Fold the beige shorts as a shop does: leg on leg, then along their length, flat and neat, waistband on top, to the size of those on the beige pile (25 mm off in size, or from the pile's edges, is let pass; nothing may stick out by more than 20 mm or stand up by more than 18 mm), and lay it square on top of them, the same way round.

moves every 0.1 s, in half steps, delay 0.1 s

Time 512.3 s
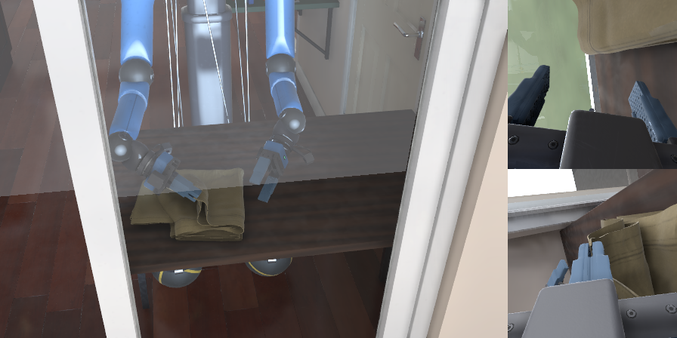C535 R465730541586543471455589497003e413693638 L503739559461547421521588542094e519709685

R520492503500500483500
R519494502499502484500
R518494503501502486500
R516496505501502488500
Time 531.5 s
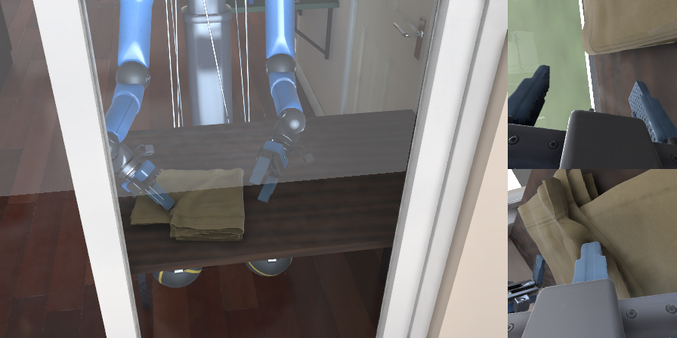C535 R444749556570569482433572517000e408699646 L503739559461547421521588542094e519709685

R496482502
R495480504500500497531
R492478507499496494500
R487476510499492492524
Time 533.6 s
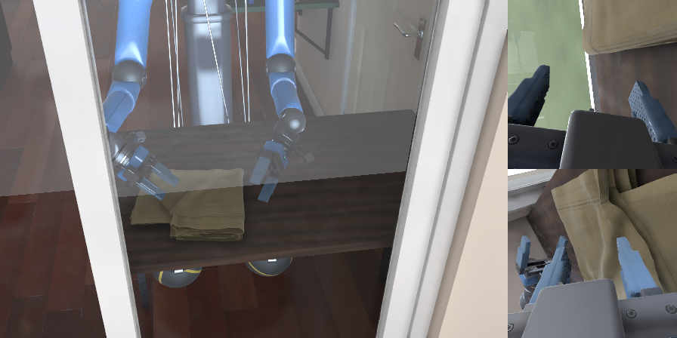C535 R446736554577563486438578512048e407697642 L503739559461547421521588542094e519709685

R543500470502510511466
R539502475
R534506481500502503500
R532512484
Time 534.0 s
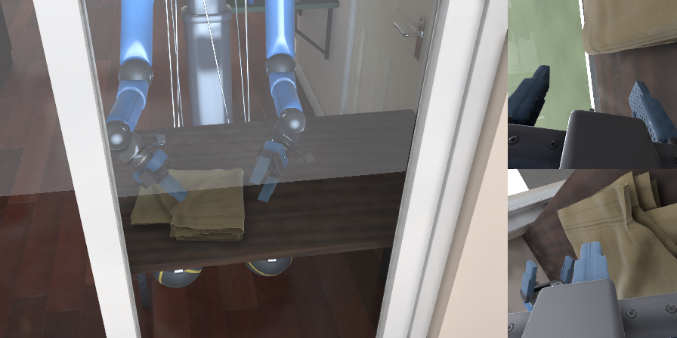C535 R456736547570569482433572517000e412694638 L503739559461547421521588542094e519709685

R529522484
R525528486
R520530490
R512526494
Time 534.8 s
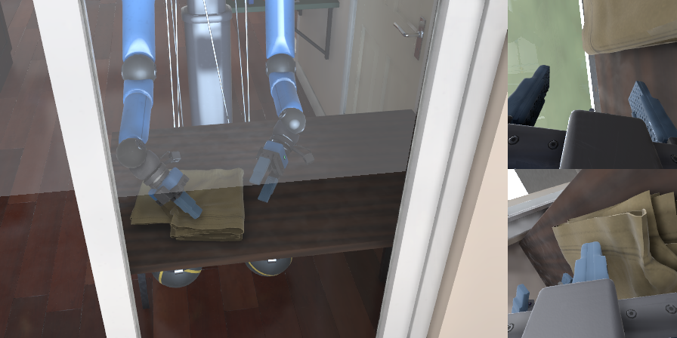C535 R464746543570569482433572517000e417687631 L503739559461547421521588542094e519709685

R498514499
R500512500
R500508500
R498508499
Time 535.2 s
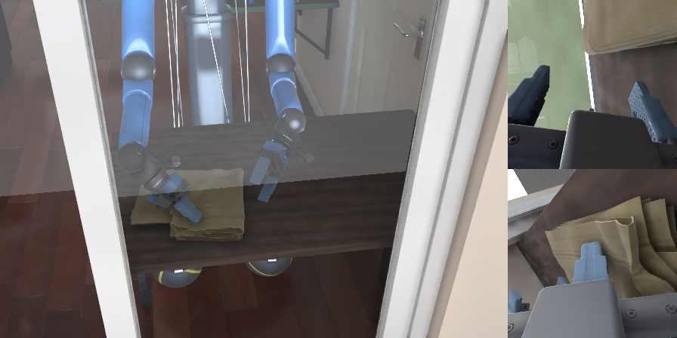C535 R464750542570569482433572517000e417685629 L503739559461547421521588542094e519709685

R497506500
hold
R500502500
hold
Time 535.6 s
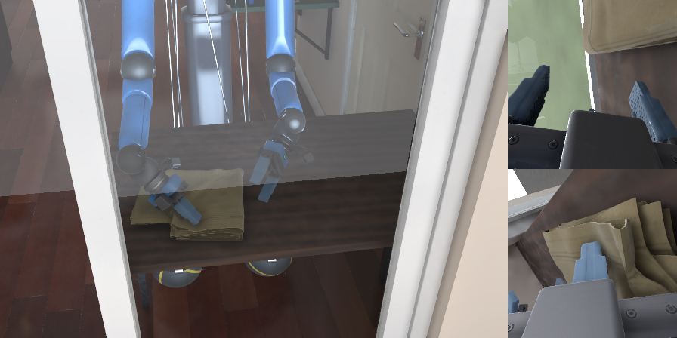C535 R464751542570569482433572517000e416685629 L503739559461547421521588542094e519709685

hold
R496500499
R493500500
R490502500
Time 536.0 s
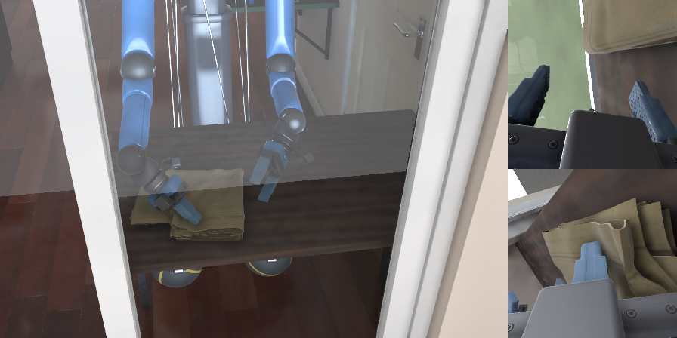C535 R464751542570569482433572517000e416684628 L503739559461547421521588542094e519709685

R488502499
R486502499
R486502499
R484502498
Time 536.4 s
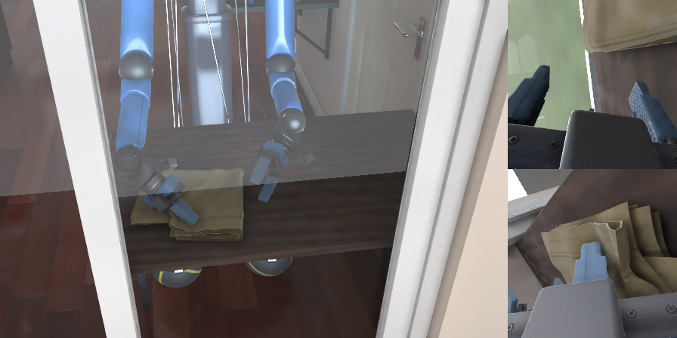C535 R461751542570569482433572517000e415684628 L503739559461547421521588542094e519709685

R483502500
R483502500
R483502500
R481500498
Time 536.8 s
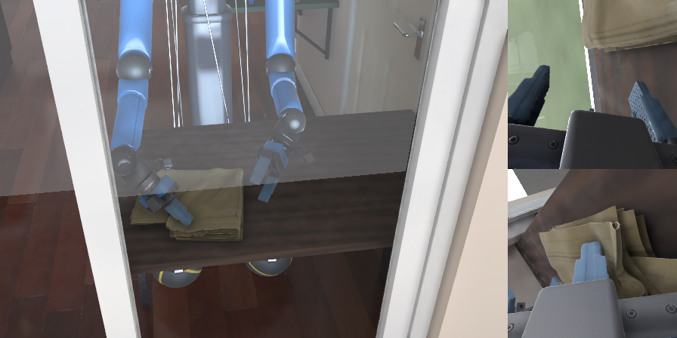C535 R458751542570569482433572517000e414684628 L503739559461547421521588542094e519709685

R481500498
R484502498
R486502499
R486500499
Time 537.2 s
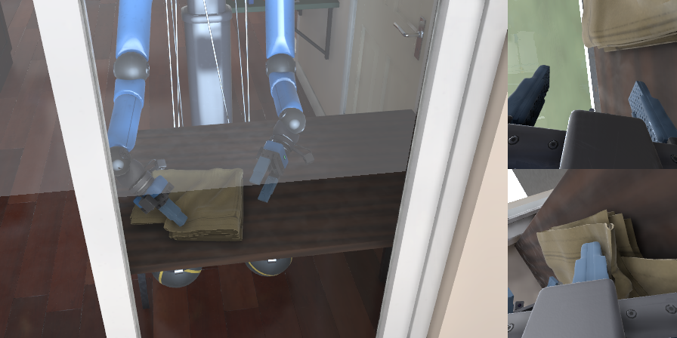C535 R454752542570569482433572517000e412684628 L503739559461547421521588542094e519709685

R486502499
R486502499
R488500499
R490500500
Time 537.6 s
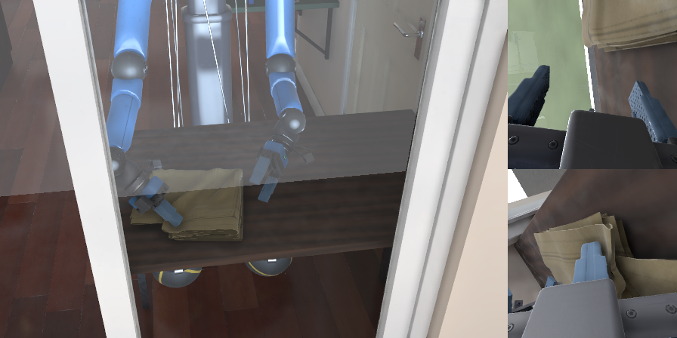C535 R451752542570569482433572517000e410683627 L503739559461547421521588542094e519709685

R493500500
hold
hold
hold
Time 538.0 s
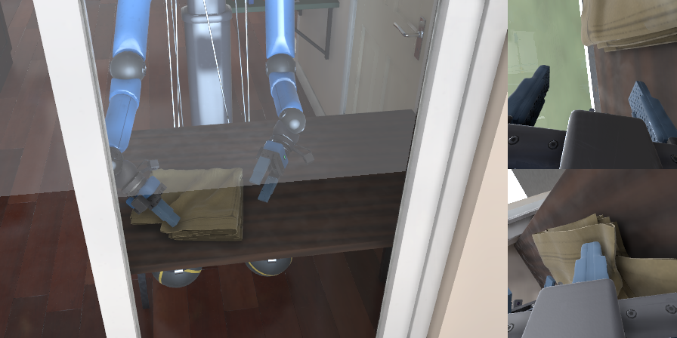C535 R450752541570569482433572517000e410683627 L503739559461547421521588542094e519709685

R500500500
R504500501
R507500500
R507500500
R509500502
R512500501
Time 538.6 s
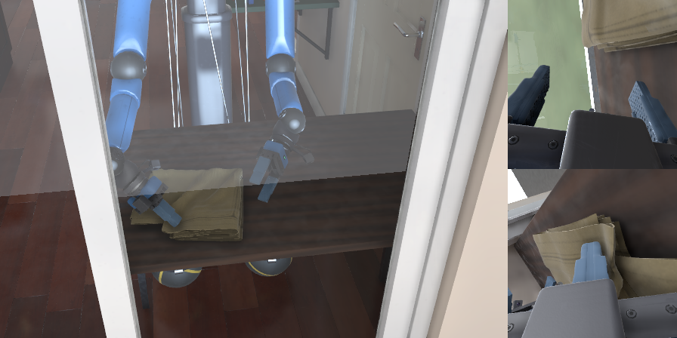C535 R451752541570569482433572518000e410683627 L503739559461547421521588542094e519709685

R513500502
R512498501
R512500501
R512498501
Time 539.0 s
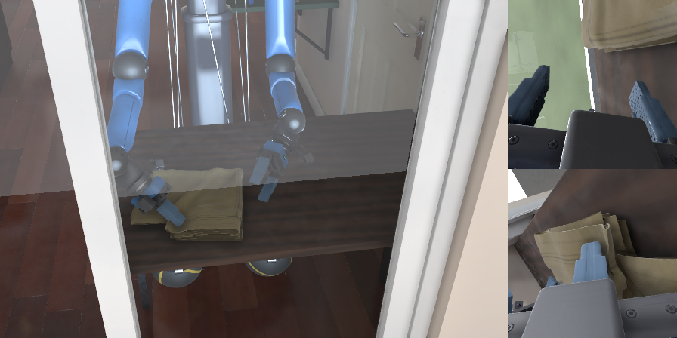C535 R453752542570569482433572518000e412684628 L503739559461547421521588542094e519709685

R512498501
R509500502
R507500500
R507500500
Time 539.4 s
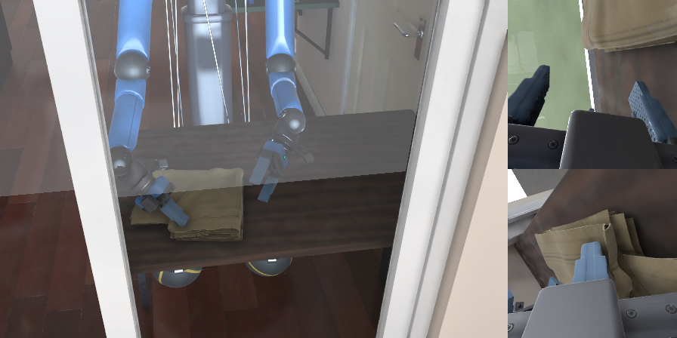C535 R455752542570569482433572517000e413684628 L503739559461547421521588542094e519709685

hold
hold
hold
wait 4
R504498501
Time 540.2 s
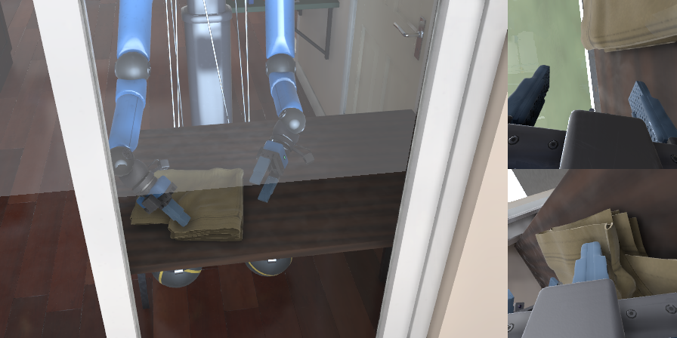C535 R456752542570569482433572517000e413684628 L503739559461547421521588542094e519709685

R506498502
R507500500
R509500502
R512498501
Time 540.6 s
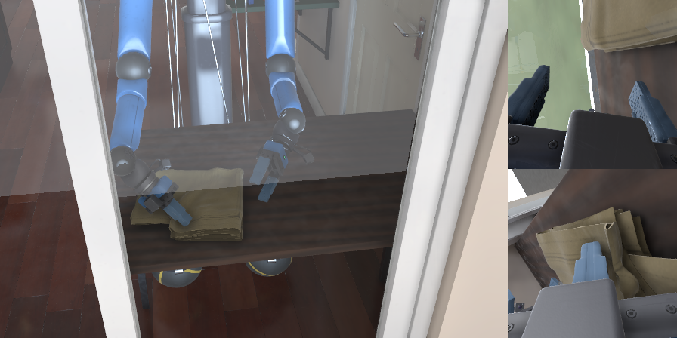C535 R458752542570569482433572517000e414684628 L503739559461547421521588542094e519709685

R512500501
R512500501
R512500501
R513500502
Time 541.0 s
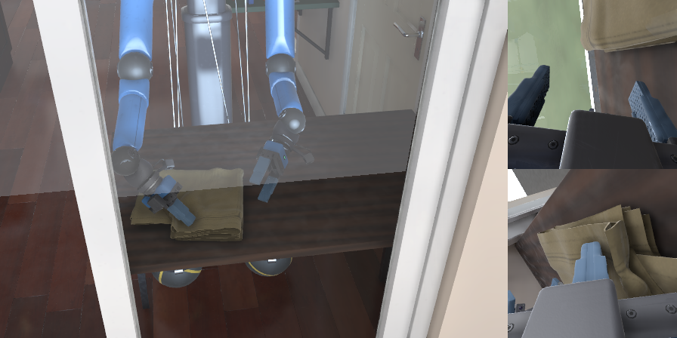C535 R460752542570569482433572517000e415684628 L503739559461547421521588542094e519709685

R513498502
R512500501
R510500500
R507500500
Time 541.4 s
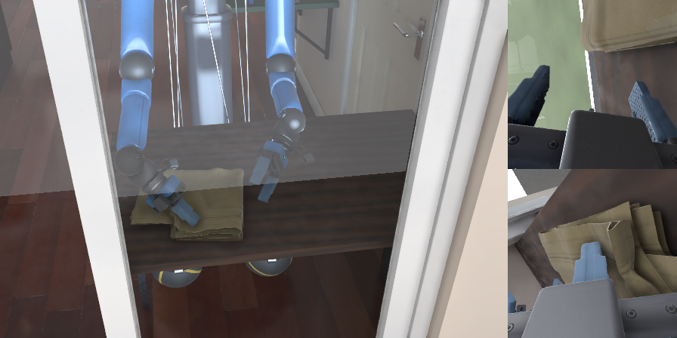C535 R463752542570569482433572518000e416684628 L503739559461547421521588542094e519709685

R507500500
hold
hold
hold
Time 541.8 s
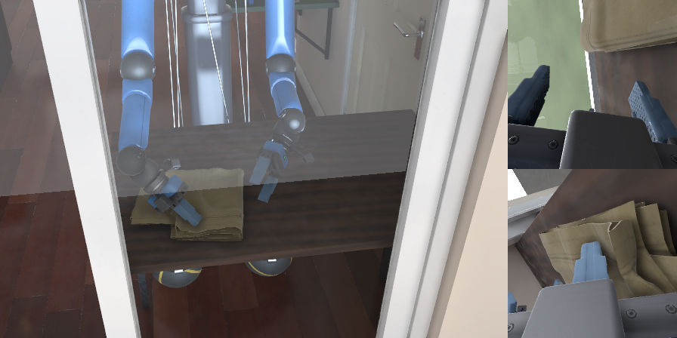C535 R464752542570569482433572517000e417684628 L503739559461547421521588542094e519709685

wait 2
R497498500
R493498500
R493500500
R493500500
hold
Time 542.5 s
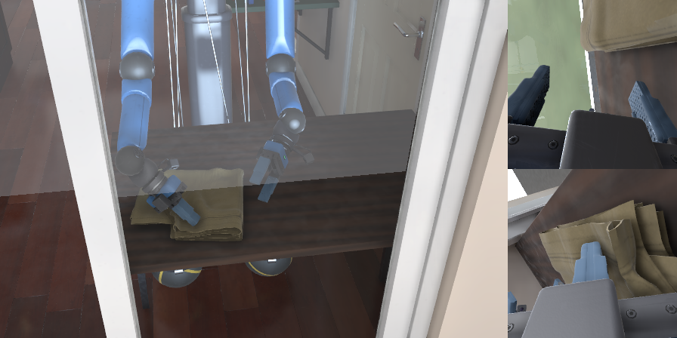C535 R463752542570569482433572517000e416684628 L503739559461547421521588542094e519709685

hold
hold
R499494502
R499488502
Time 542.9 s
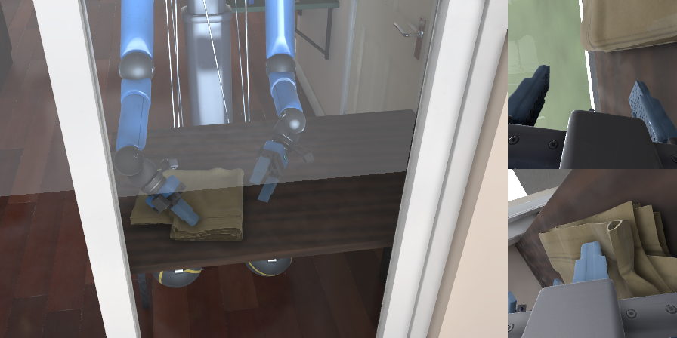C535 R462752542570569482433572517000e416684628 L503739559461547421521588542094e519709685

R499484502
R500480500
R500478500
R500476500
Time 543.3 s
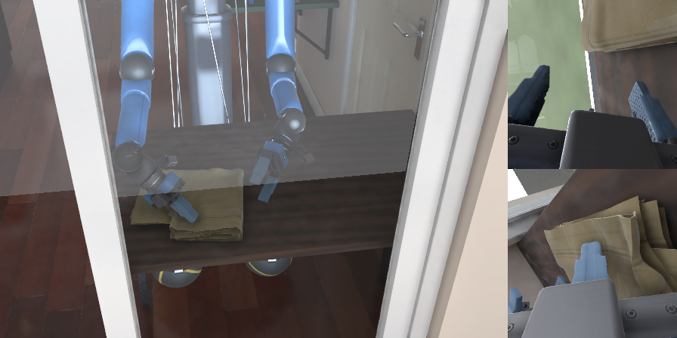C535 R462748542570569482433572517000e416686630 L503739559461547421521588542094e519709685

R500474500
R499474502
R495474504
R491472506500500500510
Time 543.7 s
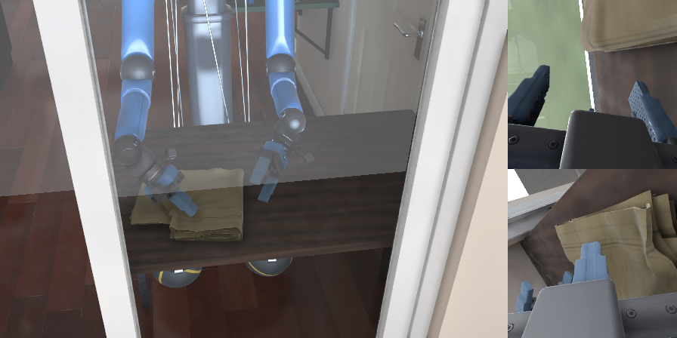C535 R462743542570570482433572517000e415688632 L503739559461547421521588542094e519709685

R482470511
R474472515500500500528
R468478519
R464486521501500498532
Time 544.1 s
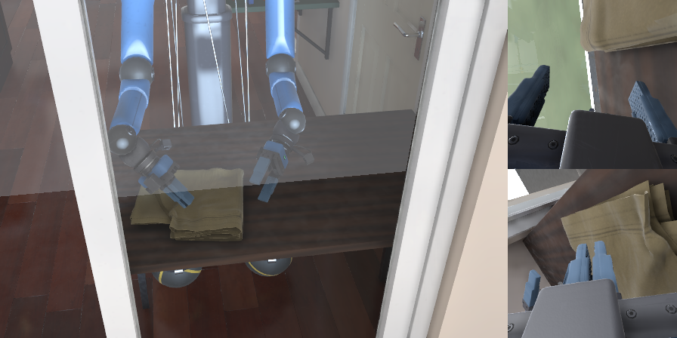C535 R458737544569570482433572518014e414691635 L503739559461547421521588542094e519709685

R461494525501496496500
R460496530499492492524
R457498533497490488500
R458500536496488485524
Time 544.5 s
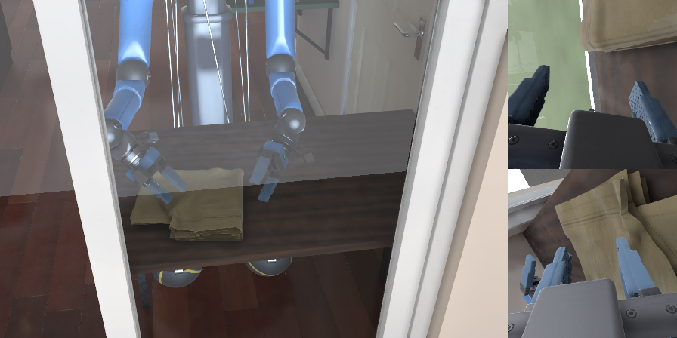C535 R449734550572567483435574516060e409695640 L503739559461547421521588542094e519709685

R459500537498486483500
R459502537498486483514
R463502532498488486500
R471502526498490489500
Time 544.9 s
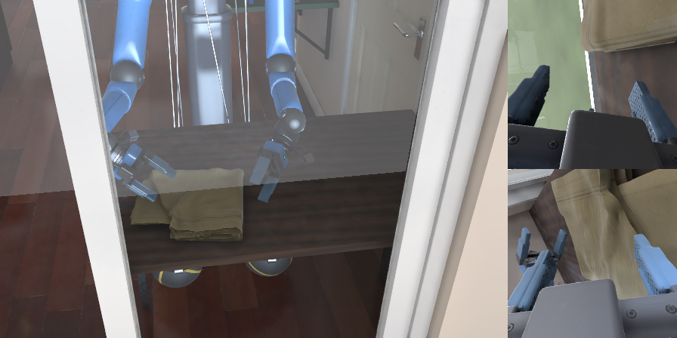C535 R440735558581558489443582508094e404698644 L503739559461547421521588542094e519709685

R484502515500494493500
hold
R500498500500498500500
hold
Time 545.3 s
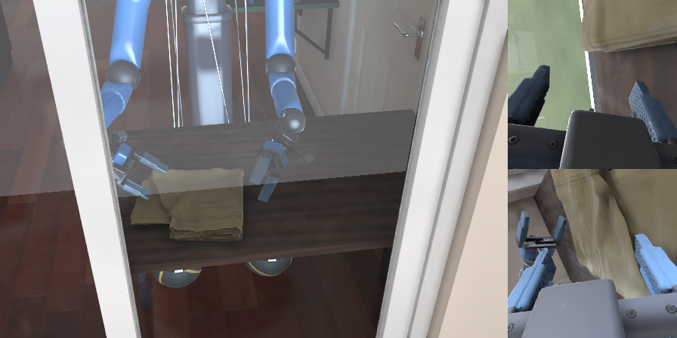C535 R436735562585553493447585505094e401698645 L503739559461547421521588542094e519709685

hold
R499496504499500502500 L502498501
R497490510498502503500 L502496501
R495488514498502503500 L503494502
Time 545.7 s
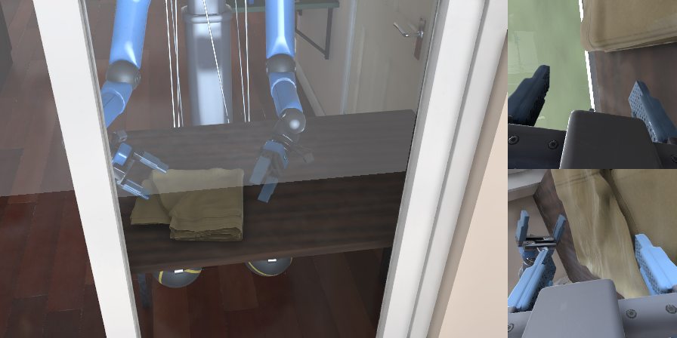C535 R436735562584553493447585504094e401698645 L503739559461547421521588542094e519709685

R492486517499500504500 L505492504
R492482517498500506500 L508490506
R491482518496502505500 L508488506
R492480521495502506500 L510486507
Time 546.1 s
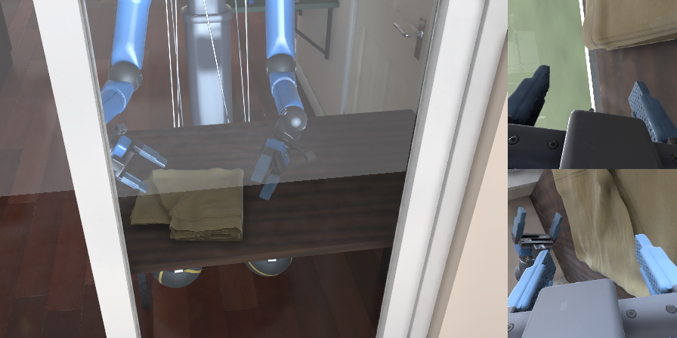C535 R434732566582556492444583503094e402701649 L504738560461547421521588542094e520709686

R490480523497500508500 L512482511
R490478523497500508500 L515480514
R489476524495502506500 L516478512
R489476524495500506500 L518474513
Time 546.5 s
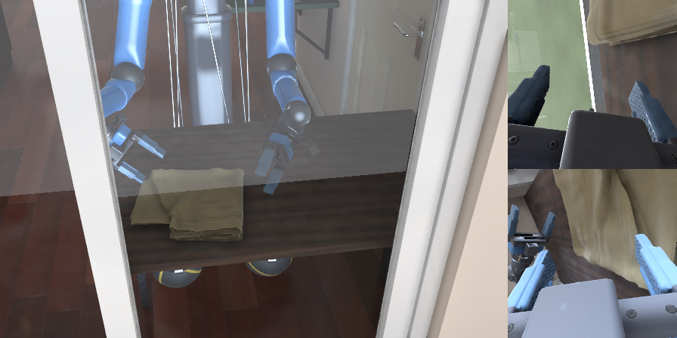C535 R432727570579560489439580501094e402704654 L506734562461547421521588542094e520710688

R489476524497500508500 L517472518
R489476524497502508500 L519472522
R488476526495502506500 L521470526
R488476526495500506500 L522464534
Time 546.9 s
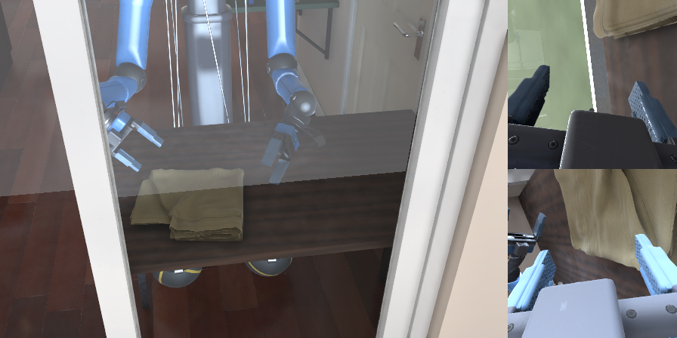C535 R430722576575564486435576500094e403706659 L511728566461547421521588542094e521711691

R489476524497500508500 L523460542
R490476523497500508500 L522460547
R490478523495500506500 L524458548
R490482520496502505500 L523458550
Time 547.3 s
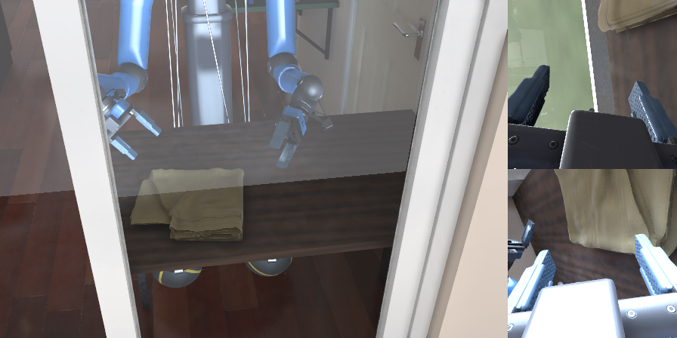C535 R427717581571568483431572497094e403708663 L516720575461547421521588542094e521712697

R491482518498502506500 L523460550
R492482517498500506500 L519462547
R494484515498500503500 L517466543
R495488514498500503500 L517470538
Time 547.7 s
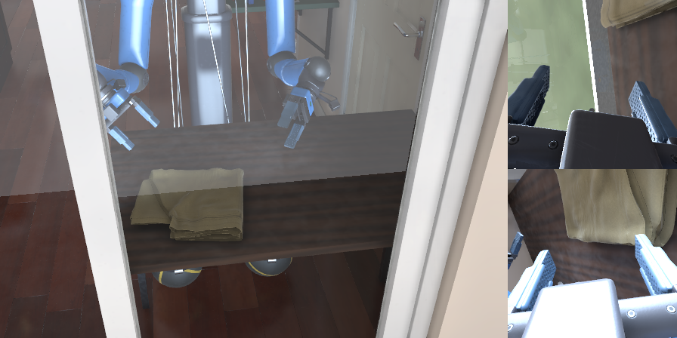C535 R425712585568571481427569496094e403709665 L521711586461547421521588542094e521713703

R494490511498500503500 L513476530
R498494506 L506486515
R499498502 L502496504
hold
